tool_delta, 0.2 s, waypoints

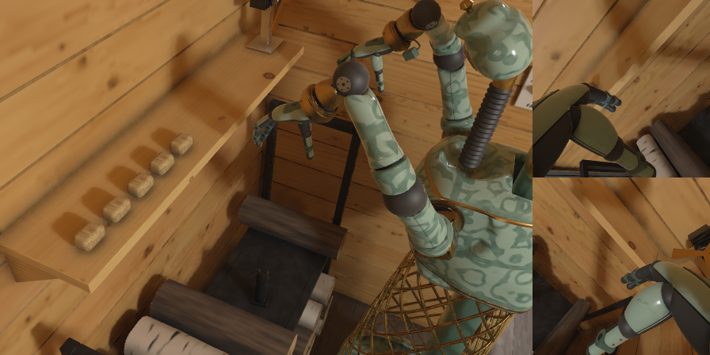R 245 549 957, 0 100 0, -91 0 41, 81, tips 13 -10 103, 18 89 104, 3 90 105. L 72 549 710, 0 100 0, 91 0 -41, 81, tips 13 10 103, 18 -89 104, 3 -89 105. Camera 1235, 4 66 75, 100 -7 0

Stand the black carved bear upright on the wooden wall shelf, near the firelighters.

R500500520500500500500 L500500520
